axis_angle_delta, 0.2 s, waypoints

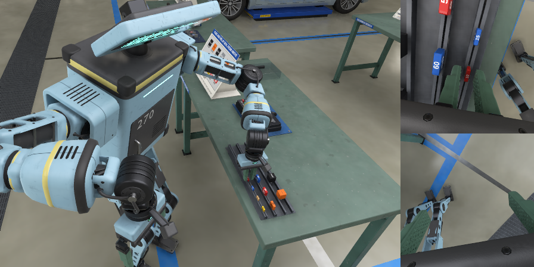R 372 -425 332, 0 0 -100, 0 -100 0, 110. L 450 148 40, 0 -1 -100, -73 -68 0, 19. Base. Camera 633 -694 952, -34 69 -64, 88 47 4

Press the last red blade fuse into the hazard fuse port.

right position: 0.0 0.0 0.0
left position: 0.0 0.0 -0.6; rotation: -0.18 -0.96 -0.19 0.1
base: 0.0 0.0 0.0
